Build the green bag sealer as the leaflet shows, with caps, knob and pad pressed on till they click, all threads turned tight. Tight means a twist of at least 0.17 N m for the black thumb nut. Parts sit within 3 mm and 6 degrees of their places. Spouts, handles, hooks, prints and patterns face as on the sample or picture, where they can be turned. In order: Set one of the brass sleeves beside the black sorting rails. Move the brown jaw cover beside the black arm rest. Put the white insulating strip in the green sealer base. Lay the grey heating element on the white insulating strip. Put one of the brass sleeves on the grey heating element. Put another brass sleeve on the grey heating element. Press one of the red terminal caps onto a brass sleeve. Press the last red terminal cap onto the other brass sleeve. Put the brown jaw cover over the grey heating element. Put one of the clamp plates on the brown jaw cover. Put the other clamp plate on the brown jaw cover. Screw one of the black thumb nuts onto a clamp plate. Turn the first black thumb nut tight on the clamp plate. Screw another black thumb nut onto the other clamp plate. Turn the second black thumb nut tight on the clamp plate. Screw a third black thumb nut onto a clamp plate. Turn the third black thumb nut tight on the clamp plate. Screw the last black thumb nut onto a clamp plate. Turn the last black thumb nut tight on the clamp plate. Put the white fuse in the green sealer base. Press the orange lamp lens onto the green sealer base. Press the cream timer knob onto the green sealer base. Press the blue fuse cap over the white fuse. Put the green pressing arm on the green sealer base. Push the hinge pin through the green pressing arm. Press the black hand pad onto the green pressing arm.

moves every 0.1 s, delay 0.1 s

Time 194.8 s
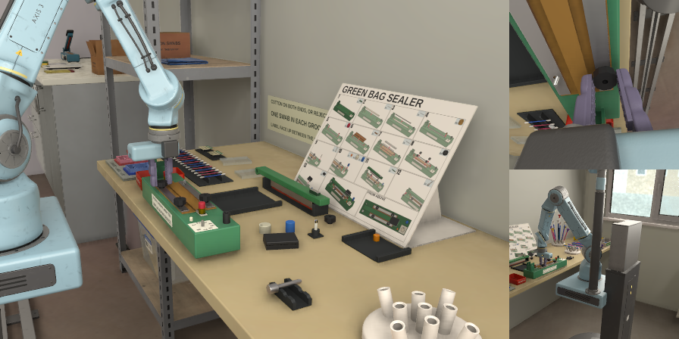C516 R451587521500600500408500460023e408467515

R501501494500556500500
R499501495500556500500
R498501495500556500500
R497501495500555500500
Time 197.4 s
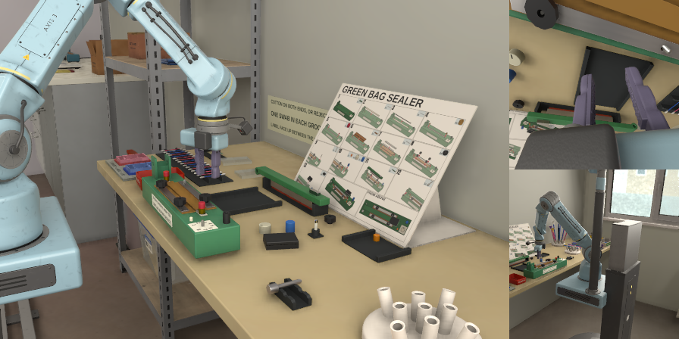C516 R481581514500600500414500550032e417476524

R555505495500453500500
R554506495500453500500
R554507495501453500500
R554508496501454499500
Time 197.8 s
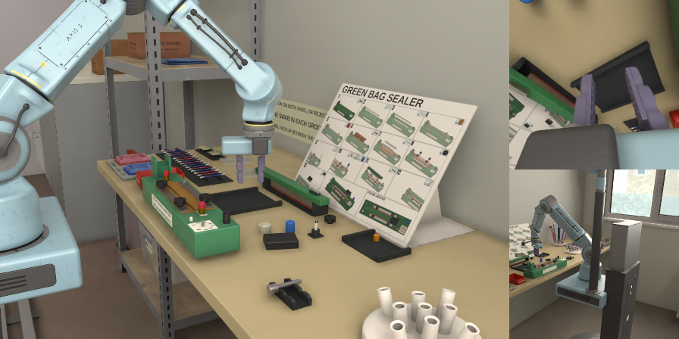C516 R505583512500600499402500481032e437482516

R554510496500454499500
R553513496500453500500
R551516495500453500500
R543518496501456499500
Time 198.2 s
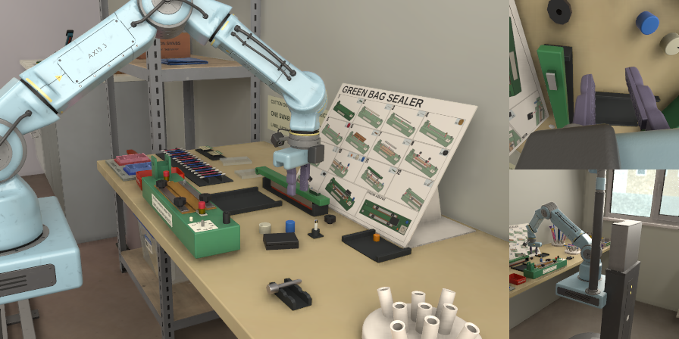C516 R529588510500600499439499421032e456494506

R533519498501461499500
R520518499500473500500
R508515500500487500500
R501508501
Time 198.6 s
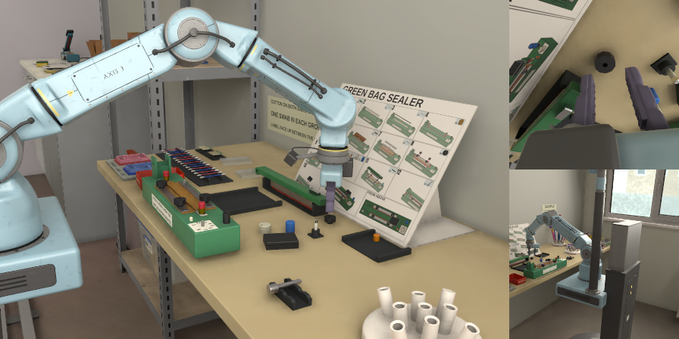C516 R541596508500600499483499401032e468508498

R500502501500499499500
R499500501
hold
R500501500
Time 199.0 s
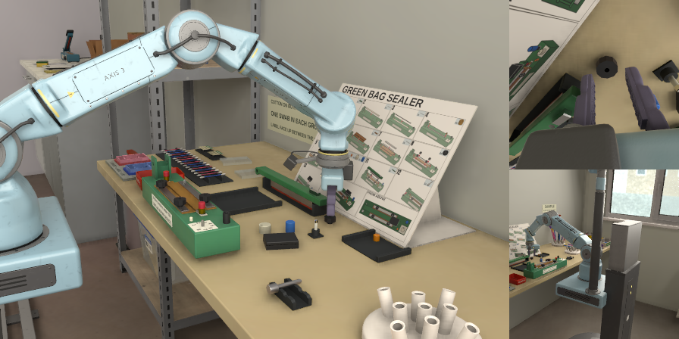C516 R541597508501600499486499401032e469509498

R500504500
R499508500
R499510500
R500510500
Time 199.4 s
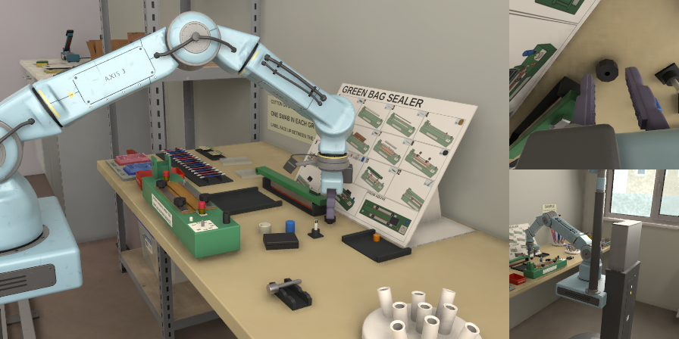C516 R541600508501600499486499401032e469509498

R500507500
R500504499500500500468
hold
R500501498
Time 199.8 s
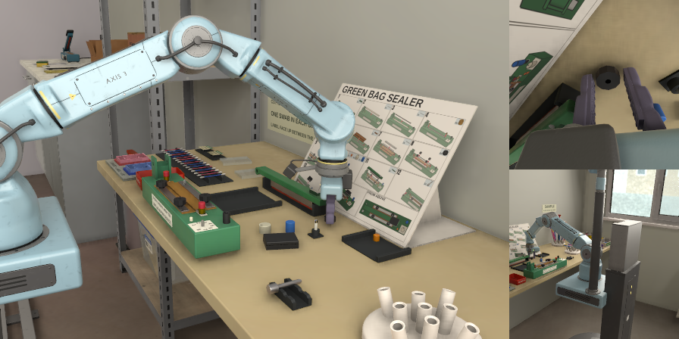C516 R541602508501600499486499401026e470511498

R499500498
hold
hold
hold
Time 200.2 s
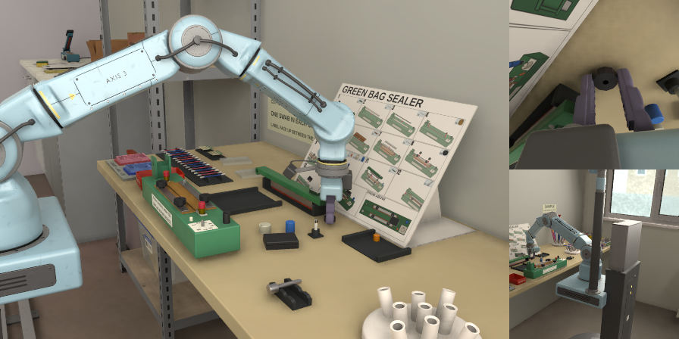C516 R541602508501600499486499401024e470511498

R500492500500499500500
R498483501500496500500
R491472502500484500500
R483465504500472500500
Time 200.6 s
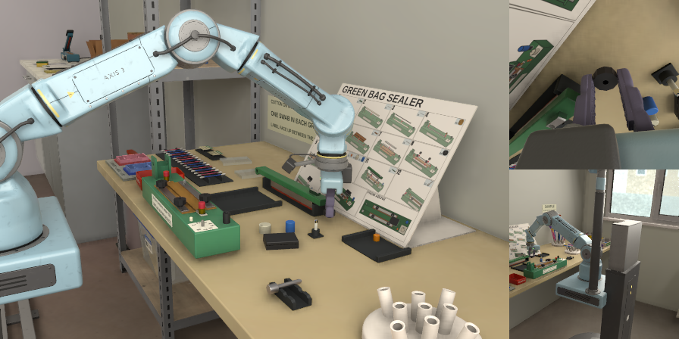C516 R540597508501600499492499400024e469509498

R473466505499464500500
R465472506499459501500
R460478508500456501500
R457482508500456500500
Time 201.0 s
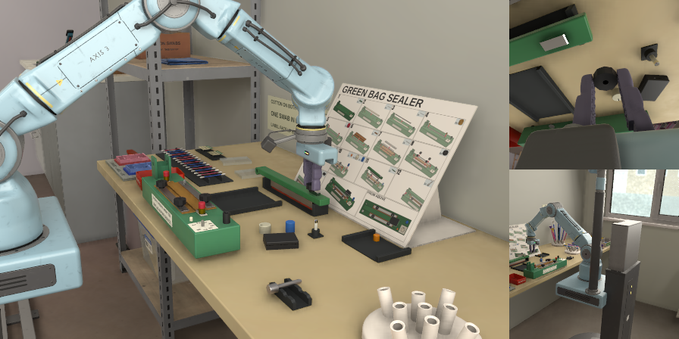C516 R527584510501600499547499412024e460493494

R456486508500456500500
R455489508500456501500
R455492508500457501500
R455494508500457500500
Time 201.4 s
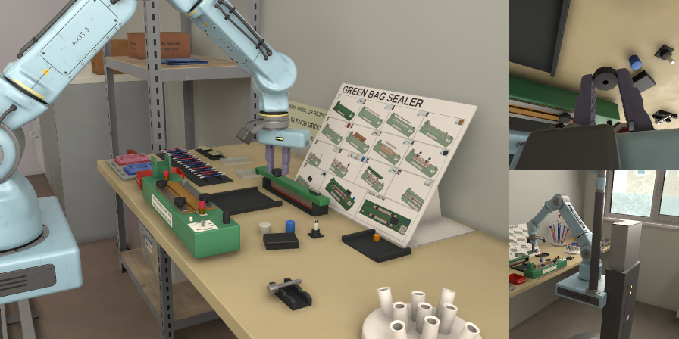C516 R508578514501600499592499460024e449479489

R454496509500456500500
R455498509500457501500
R455500508500457501500
R454501508500457500500
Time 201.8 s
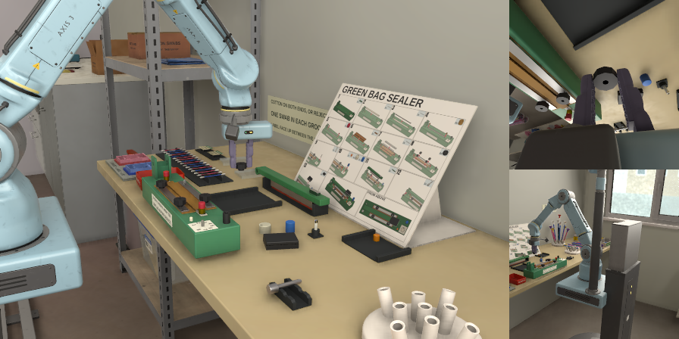C516 R490577517501600499598500518024e440470484

R454503508500457500500
R456506508500457501500
R460509507500460501500
R467511506500466501500e495498504
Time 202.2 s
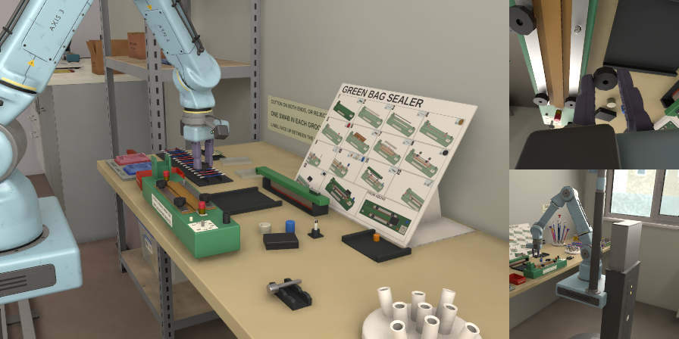C516 R468579522501600499560500580024e434465482

R479512504500477501500
R490511502501489500500
R497506500
R499502500500500500500
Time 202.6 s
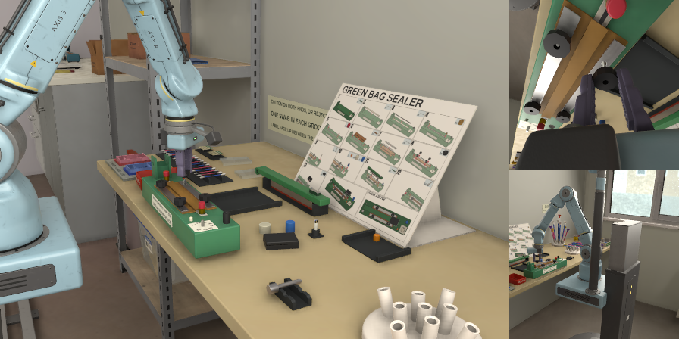C516 R460583523500600499535500594024e433466484

hold
hold
R501500500
R501502500
R501504500
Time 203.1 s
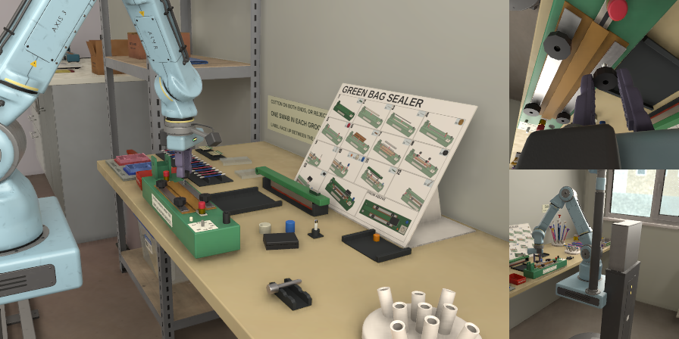C516 R459584523500600499534500594024e433466484

R500505500
R500505500
R500504500
R500504500
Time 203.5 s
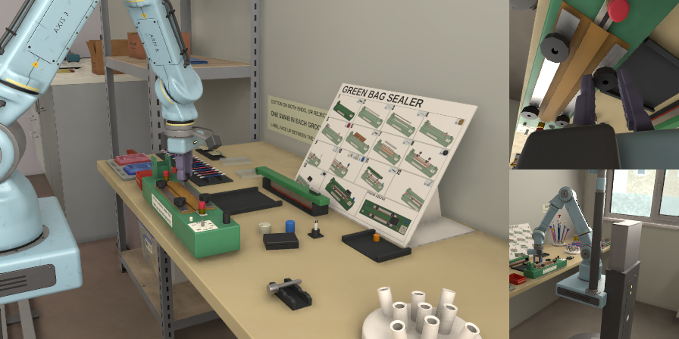C516 R460586523500600499535500594024e435467485

R500503500
R501502500
hold
hold
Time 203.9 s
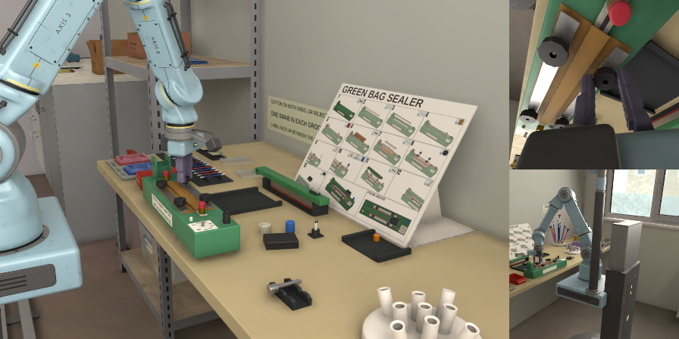C516 R460587523500600499534500594024e435467486

R498501501500524500500
R496501503500548500500
R496501504500557500500
R497501505500557500500
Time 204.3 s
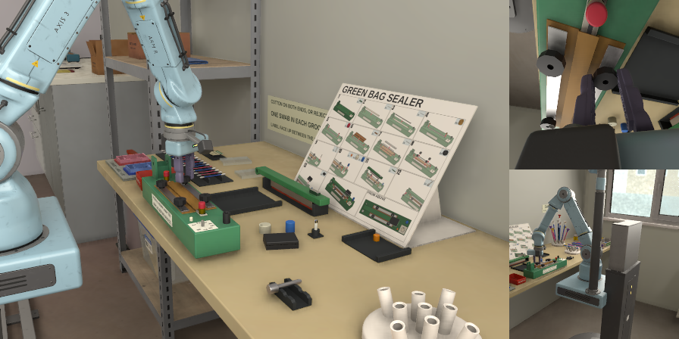C516 R459587524500600500565500576024e433467489

R498501506500557500500
R499501506500558500500
R500501506500558500500
R501501506500557500500
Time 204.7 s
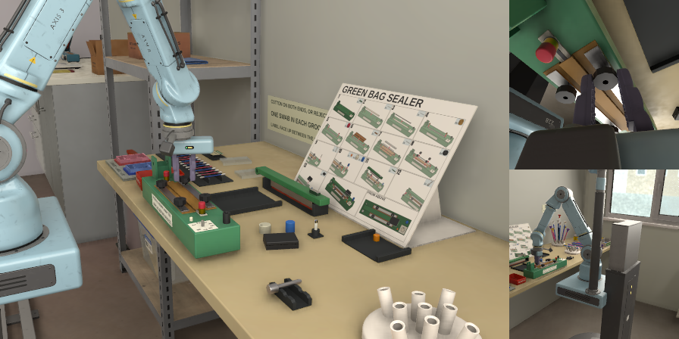C516 R458587526500600500600500500024e428466496

R502501505500557500500
R503501505500557500500
R504501504500557500500
R505501503500557500500
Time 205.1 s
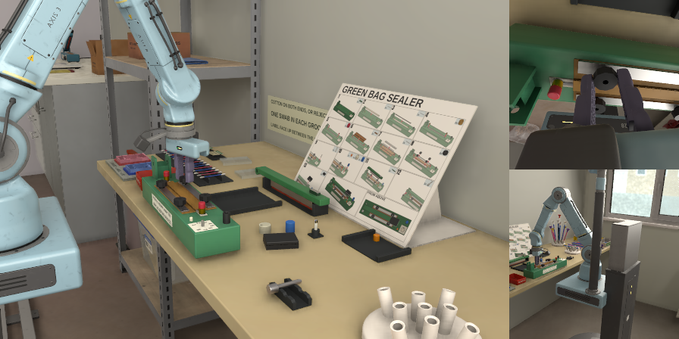C516 R459587528501600500565500424024e423467503

R505501502500557500500
R506501501500557500500
R506501499500557500500e489506521
R505501498500557500500
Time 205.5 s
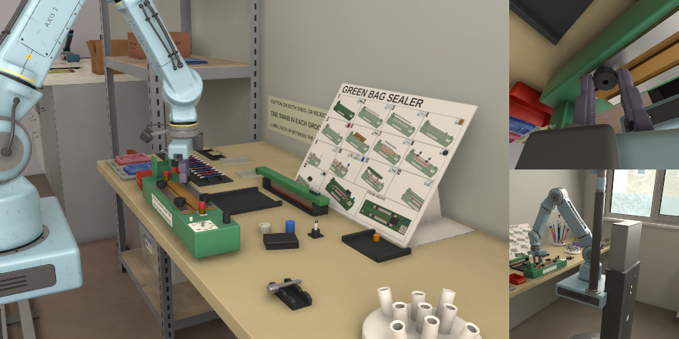C516 R461587529501600500484500401024e419468510

R504501497500556500500
R504501496500556500500
R503501495500557501500
R502501495500557500500
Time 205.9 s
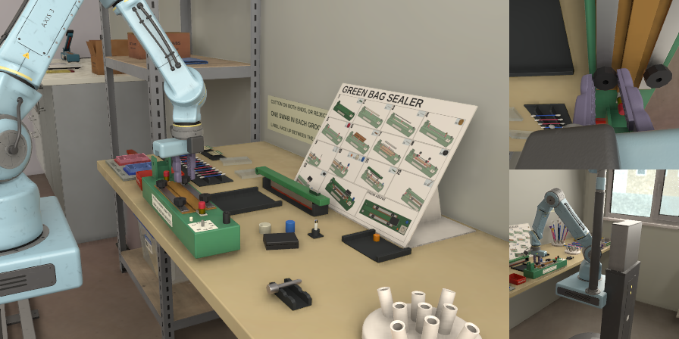C516 R463586528501600500415501448024e413471519

R500501495500557500500
R499501495500557500500
R498501495500556500500
R497501495500557500500
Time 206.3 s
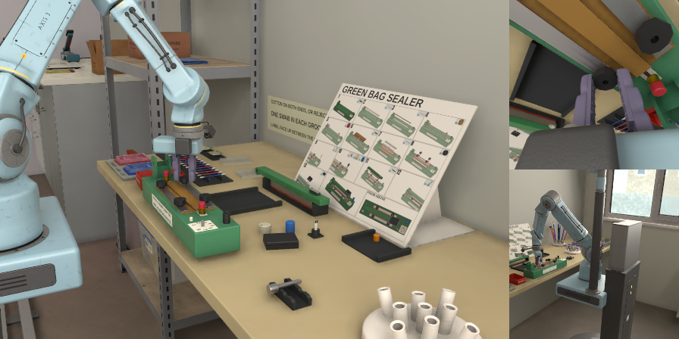C516 R463586525501600500405501532024e408475527

R496501496500556500500
R495501497500556500500
R495501498500556500500
R495501499500553500500
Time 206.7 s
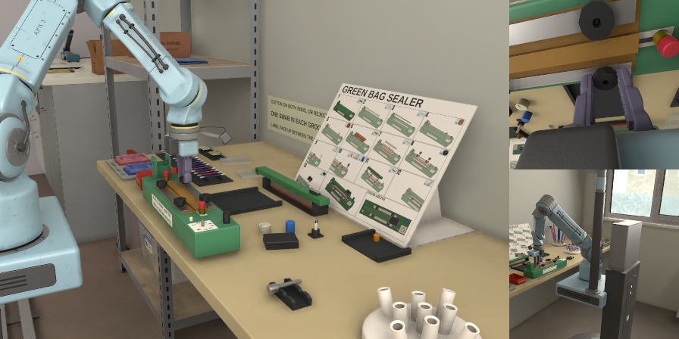C516 R462586524501600500453500588024e401482537

R497501500500533500500
hold
hold
R500501500500500500500
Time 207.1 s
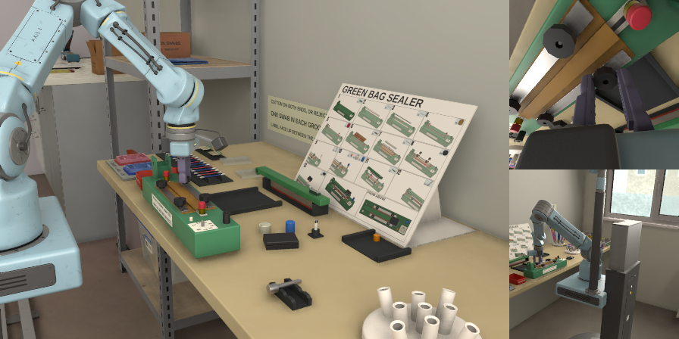C516 R460586523501600500513500599024e396488544

hold
R500501500500500500510
R500501500500500500506
hold
hold
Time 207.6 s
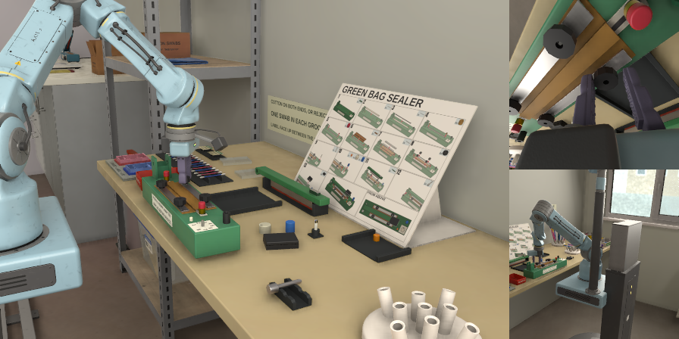C516 R460586523501600500513500599030e396488544

R501501501500495500500
R503500500500475500500
R506499499500454500500
R507499500501444500500
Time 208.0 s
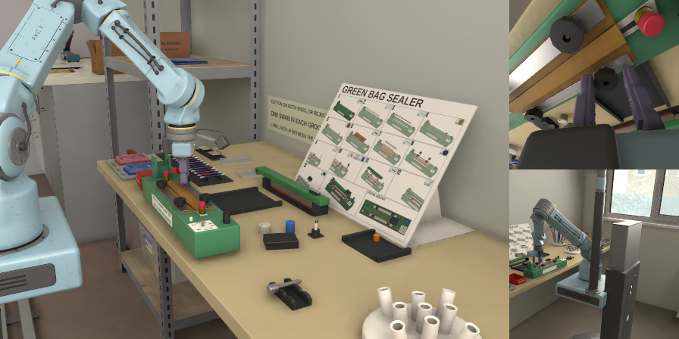C516 R461587523501600500487501599030e398486542

R506499503501443500500
R505500505500443500500
R505500506500443500500
R503500506500443500500
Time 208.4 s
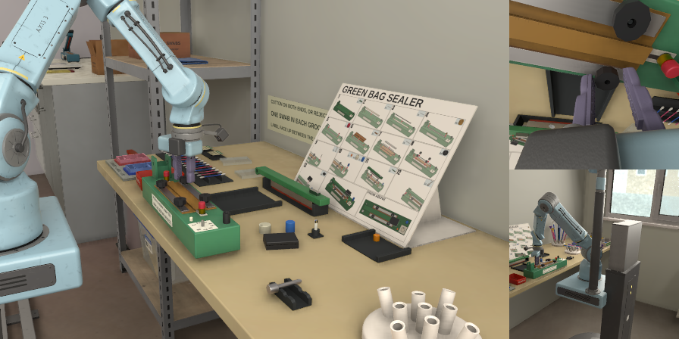C516 R463587524501600500416501554030e406478531

R501500507500443500500
R499500507500443500500
R499499507500444500500
R497499506500443500500
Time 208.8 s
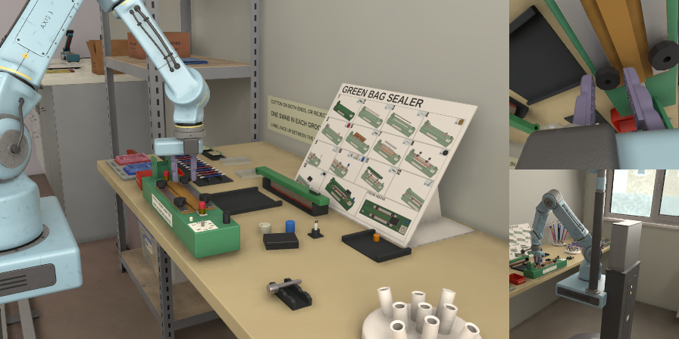C516 R464587527501600500405501469030e412473522

R495500506500443500500
R494500504499443500500
R494500503499443500500
R493500502500443501500
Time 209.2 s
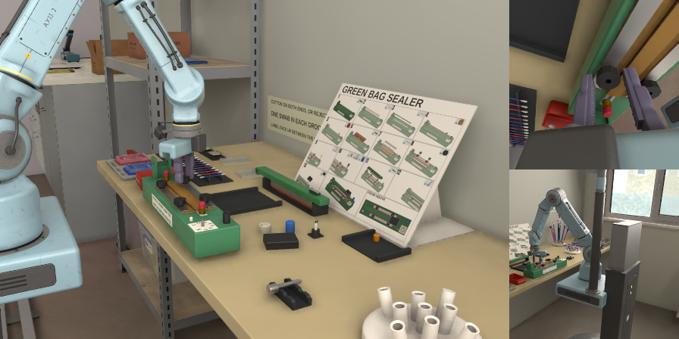C516 R462587529501600500453500412030e416469514

R493500500500443500500
R493500498500443500500
R493500497500443500500
R494500495500443500500
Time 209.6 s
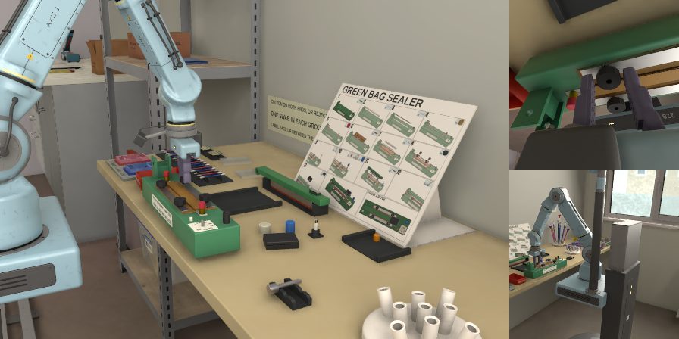C516 R459587529501600500537499407030e421467507

R495500494500443500500
R497500493500443500500
R498500493500443500500
R500500493500443500500
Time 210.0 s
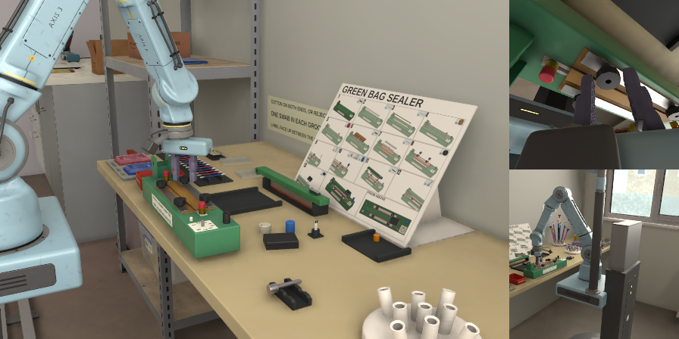C516 R457587527501600500598499480030e425466499

R501500493500443500500
R503500493500443500500
R504500494500443500500
R506500495500443501500
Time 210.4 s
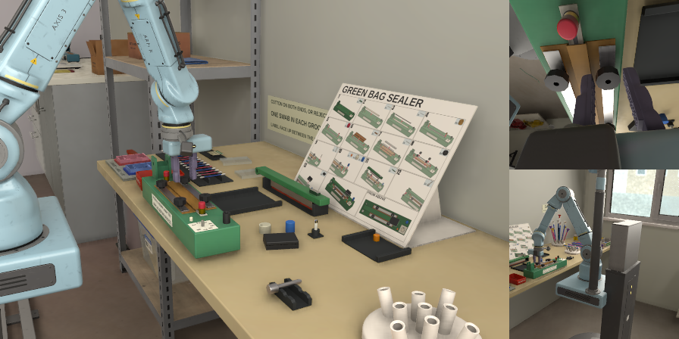C516 R458587524501600500577500563030e431466491

R506500496500444501500e514505485
R507501498500444500500
R507500500500442500500
R508500501500443500500
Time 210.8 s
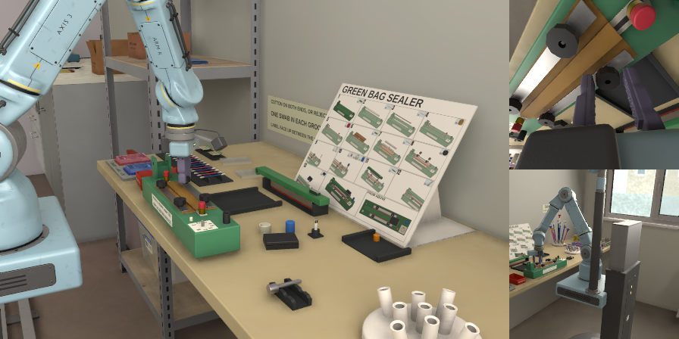C516 R460587522501600499501501600030e437468484

R507500502500446500500
R504500503500459500500
R501501503500474501470
R500500503500487501500
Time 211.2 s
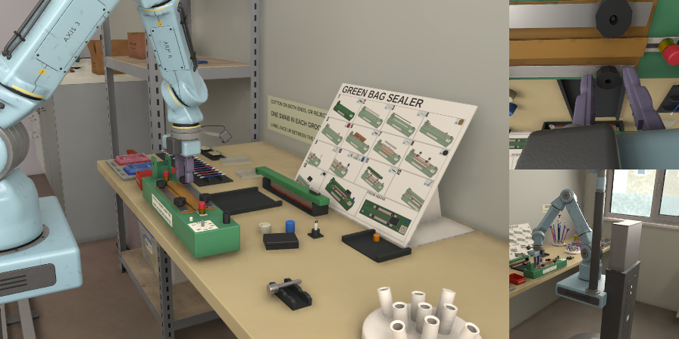C516 R463587523501600499436501577030e443471478

R500500501
hold
hold
hold
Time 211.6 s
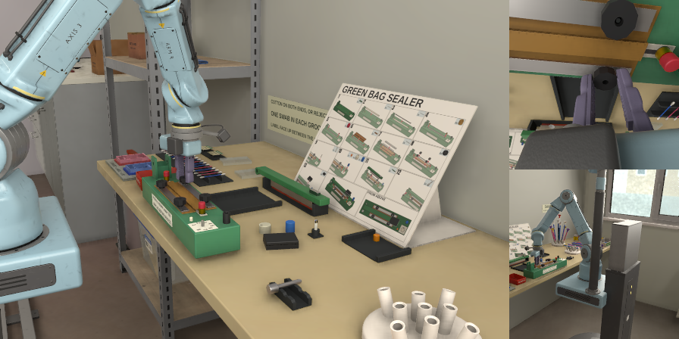C516 R463587524500600499430501572023e445472477

R500500500500505500500
R498500498500524500500
R496500498500545500500
R495500498500555500500
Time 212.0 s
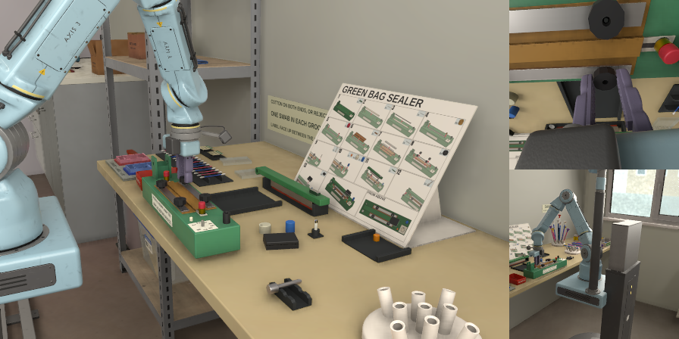C516 R462587523500600499451501587023e443471478

R495500499500556499500
R494500500500556499500
R495500501500556500500
R495500502500556500500
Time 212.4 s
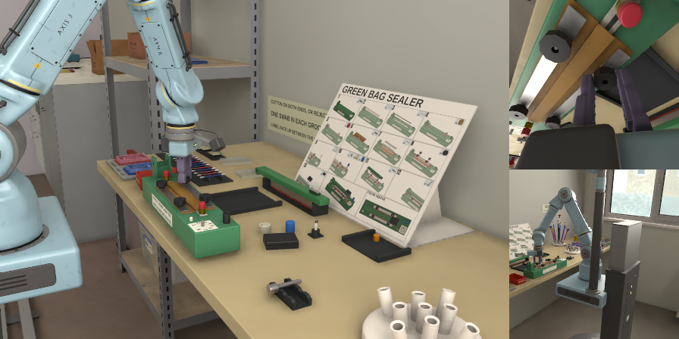C516 R460587523500600500533500594023e437468485

R495500503500556500500
R496500504500556500500
R497500505500556500500
R498500506500556500500
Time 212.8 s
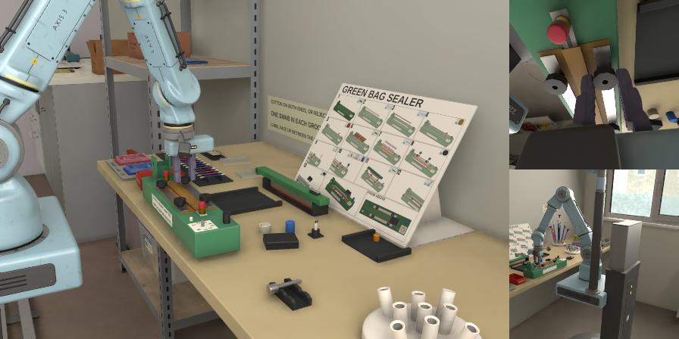C516 R458587525500600500593500536023e431466492

R499500506500556500500
R501500506499557500500
R502500506499556500500
R503500505500555500500e487502520
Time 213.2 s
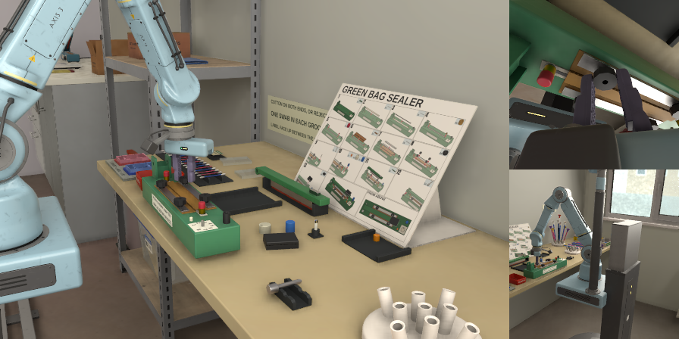C516 R458587527500600500588500453023e426466499

R504500504500556500500e487503520
R505500503500556500500e489504517
R505500502500556500500e490504516
R505500501500555500500e491504517
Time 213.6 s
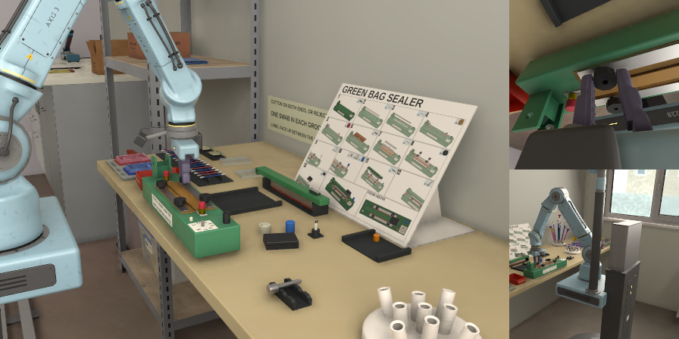C516 R460587529500600500522500402023e421467507

R505500500499555500500e491505517
R505500499499556500500e491506517
R505500498500556500500e490507518
R504500497500556500500e489508518
